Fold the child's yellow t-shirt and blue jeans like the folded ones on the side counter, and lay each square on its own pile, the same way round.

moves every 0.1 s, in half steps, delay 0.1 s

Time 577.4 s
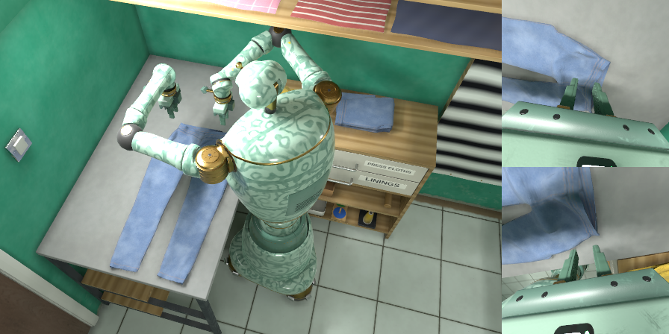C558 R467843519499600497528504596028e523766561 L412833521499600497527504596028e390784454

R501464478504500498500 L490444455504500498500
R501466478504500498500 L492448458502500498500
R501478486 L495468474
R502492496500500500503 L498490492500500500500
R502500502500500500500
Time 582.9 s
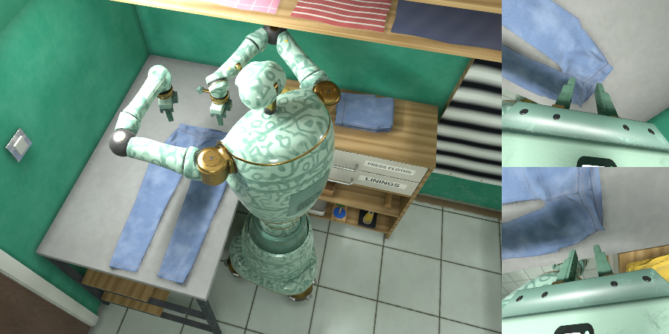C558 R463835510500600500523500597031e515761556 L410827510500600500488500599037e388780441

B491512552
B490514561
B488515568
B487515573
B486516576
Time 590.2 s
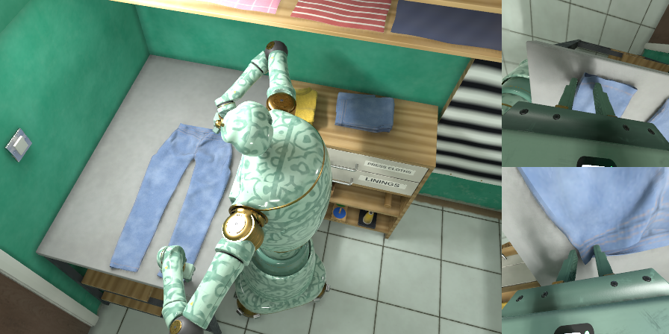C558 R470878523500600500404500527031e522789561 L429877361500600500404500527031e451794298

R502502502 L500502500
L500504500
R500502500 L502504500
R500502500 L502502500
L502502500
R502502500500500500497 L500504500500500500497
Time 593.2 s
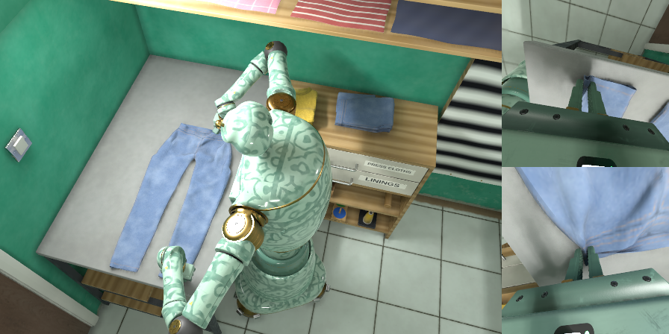C558 R469879523499600500404499527007e521789561 L429879361500600500404500527005e451794298

hold
hold
hold
L502504500500500498490
hold
hold
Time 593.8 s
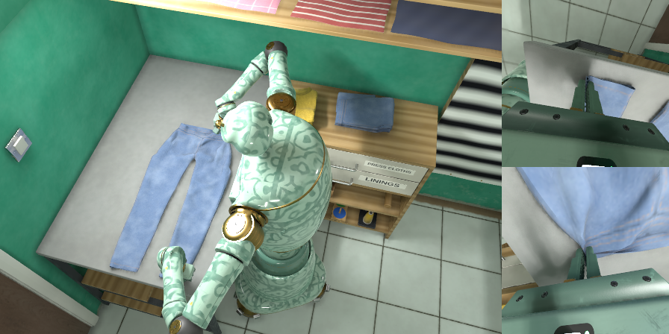C558 R469879523499600500404499527006e521789561 L429879361500600501404500527004e451794298

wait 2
R502492500498500496500 L500488500498500498500
R502480500498502494500 L500472502498500496500
R500472500498502492490 L498464502498500496500
R500468500500500494500 L496464502498500496500
R494468502 L490464502498500498500
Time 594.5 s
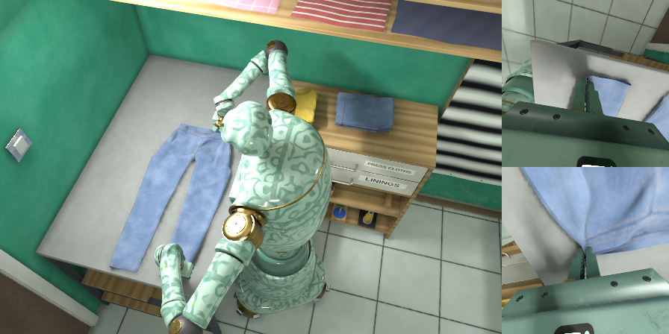C558 R469874523503600499404504528005e522788561 L429873362503600500404503527004e451793298

R488468503500500498500 L484464503
R486468505 L482464503
R486468505 L482464503
R486466505 L484464503
R486468505 L482464505
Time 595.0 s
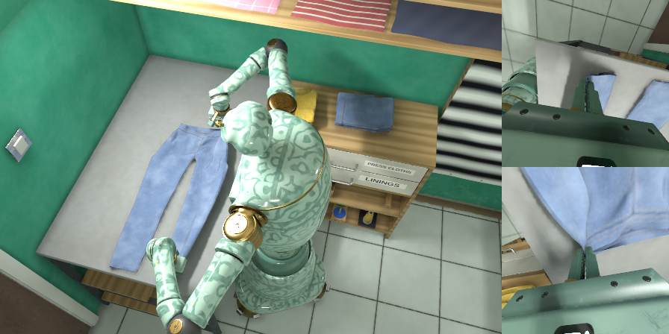C558 R466866524504600499404504528005e521785561 L424863363503600499404503527004e450790299

R480470507502500502500 L478466507
R476474507 L472470509500500502500
R474474507500500502500 L468472509500500504500
R474474509500500504500 L470472509500500504500
R474474509502500504500 L470472509
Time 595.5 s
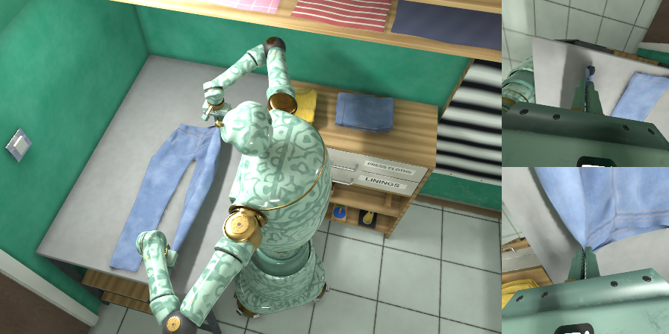C558 R460858526503600499404503528005e519783561 L417854365502600499404502527004e446789301

R474476509 L468474509502500502500
R470480509 L466480508500500500500
R468484509500500498500 L463484510
R467488511498500496500e464484494 L461486512498500498500
R467488511498500496500 L461486510498500496500
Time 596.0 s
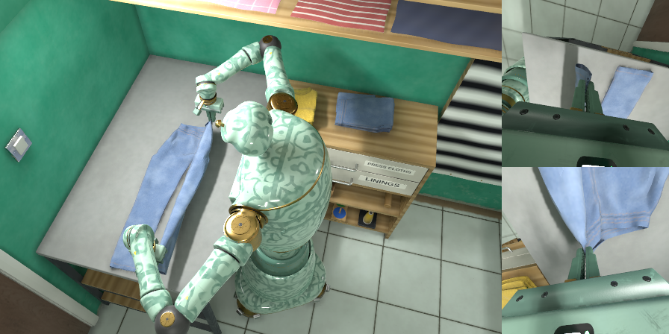C558 R451853528503600499404503528005e512780560 L408849368502600499404502527004e440788305

R466486508498500496500 L461486510498500496500
R466488508498500496500 L461488510498500496500
R463494510498500494500 L457494512498500494500
R459500512498500490500 L453500514496500492500
R457504512498500490500 L451504514496500490500
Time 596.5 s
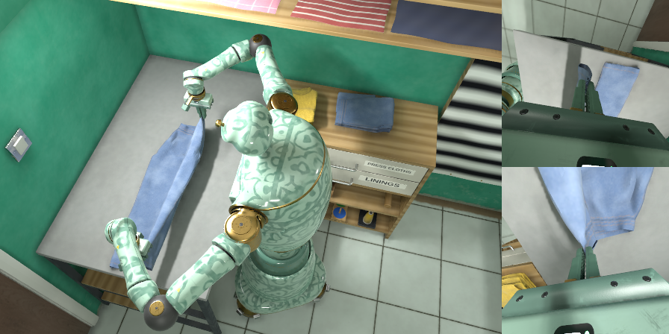C558 R441851531508600497404509528005e501778557 L396846371508600498404508527004e431788313

R459504512498500490500 L453504512496500490500
R476500507 L474502507
hold
hold
hold
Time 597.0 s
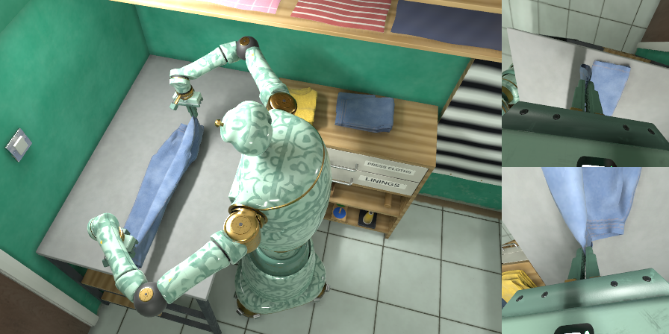C558 R434851533514599496405515528005e494777555 L388847373513599496405514527004e427788319

L500498500
hold
hold
hold
hold
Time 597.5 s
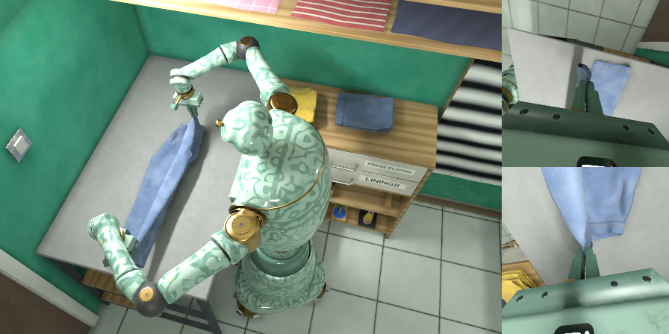C558 R434851533514599496405514528005e494777555 L389847373513599496405514527004e427788319

hold
hold
hold
hold
hold
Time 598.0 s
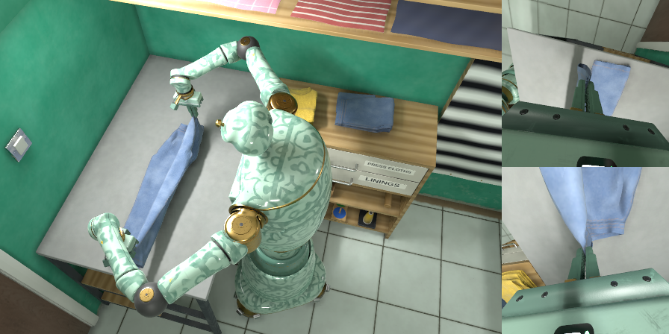C558 R434851533514599496405514528005e494777555 L389847373513599496405514527004e427788319

hold
hold
R492504504498498496500 L492512502498500496500e489498514
R482510507496498492500 L482526503498500492500
R476512509496500492500 L478532505498500490500
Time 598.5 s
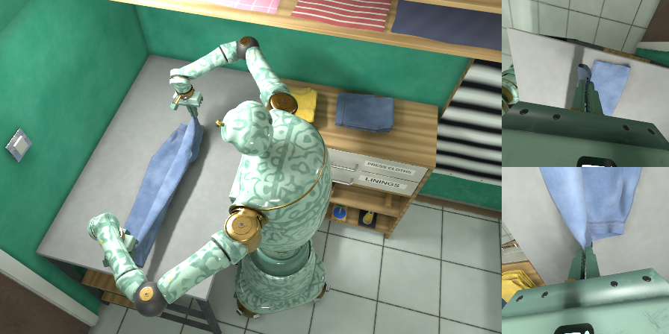C558 R433852534516599495405517527005e491778554 L387849373515599495405516527004e425788322

R476510507498500492500 L480530505498500490500
R478514505498498492500 L480528505496500492500
R478518505496500492500 L478526507496500490500
R476522507496500490500 L476526507496500490500
R476522509498500490500 L476526507496500490500
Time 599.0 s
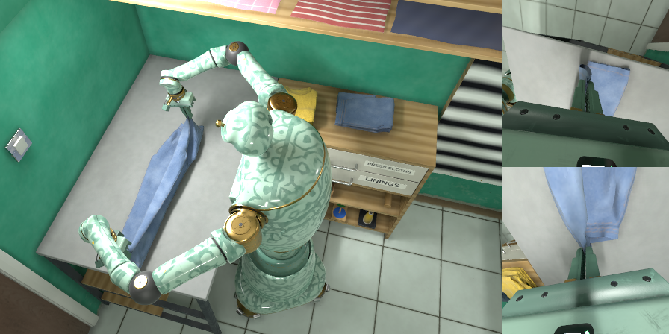C558 R426856536524597492407525526005e480781548 L381857375525597493407526527004e419792332

R478524507498500490500 L476528507496500490500
R478526507496500490500 L472528507496500490500
R478528507497500488500 L472528507496500490500
R478528507499500488500 L472528507496500492500
R482528505498498490500 L476530507496500492500
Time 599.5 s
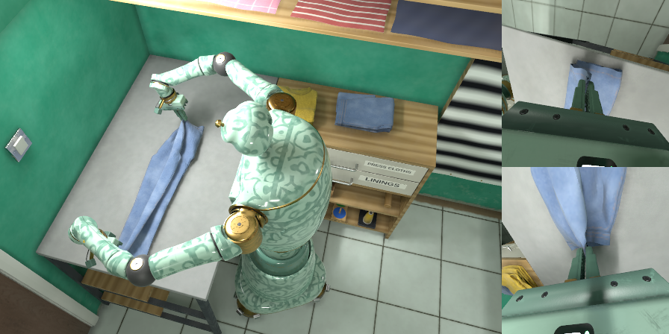C558 R420864538535593489410536526005e467787538 L373865377535593491410537526004e414798348

R486528503498498492500 L478530507496500492500
R490526504498500494500 L480526505496500494500
R492522504498500494500 L480522505
R494516502498500494500 L488516503498500498500
R496510500 L500510502498500498500e506514576
